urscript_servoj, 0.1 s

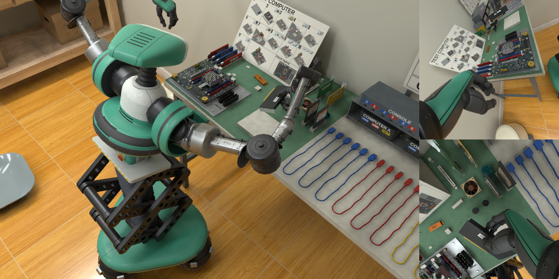R joints 144 74 -113 98 118 -87 101, 517 -280 975, -7 83 -55, 28 -51 -81, 11, tips 16 34 124, 23 61 124, 6 59 125, -10 43 56, -22 41 51. L joints 28 126 -7 100 158 -70 -63, 455 364 1025, 1 0 -100, -49 87 0, 13, tips 15 -33 125, 24 -61 126, 7 -61 126, -10 -41 66, -21 -39 59. Torso joints 129. Base. Camera -416 -951 1964, 44 51 -74, 76 -65 -1
servoj([2.5184, 1.2885, -1.9658, 1.7159, 2.0667, -1.5233, 1.7558]) # right
rq_move(226) # right
set_thumb([0.016, 0.034, 0.124]) # right
set_index([0.023, 0.061, 0.124]) # right
set_middle([0.006, 0.059, 0.125]) # right
set_ring([-0.010, 0.043, 0.056]) # right
set_little([-0.022, 0.041, 0.051]) # right
servoj([0.4887, 2.1962, -0.1237, 1.7400, 2.7558, -1.2285, -1.0953]) # left
rq_move(220) # left
set_thumb([0.015, -0.033, 0.125]) # left
set_index([0.024, -0.061, 0.126]) # left
set_middle([0.007, -0.061, 0.126]) # left
set_ring([-0.010, -0.041, 0.066]) # left
set_little([-0.021, -0.039, 0.059]) # left
set_torso([0.129])
set_base([0.000, 0.000, 0.0000])

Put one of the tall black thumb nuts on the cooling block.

servoj([2.5598, 1.2572, -2.0084, 1.6894, 2.0514, -1.5456, 1.4820]) # right
rq_move(255) # right
set_thumb([0.017, 0.057, 0.115]) # right
set_index([0.022, 0.052, 0.122]) # right
set_middle([0.005, 0.047, 0.120]) # right
set_ring([-0.010, 0.042, 0.056]) # right
set_little([-0.021, 0.041, 0.052]) # right
servoj([0.4906, 2.1964, -0.1245, 1.7400, 2.7561, -1.2295, -1.0953]) # left
rq_move(219) # left
set_thumb([0.015, -0.032, 0.125]) # left
set_middle([0.007, -0.060, 0.126]) # left
set_little([-0.021, -0.040, 0.059]) # left
set_base([0.000, 0.000, -0.0002])
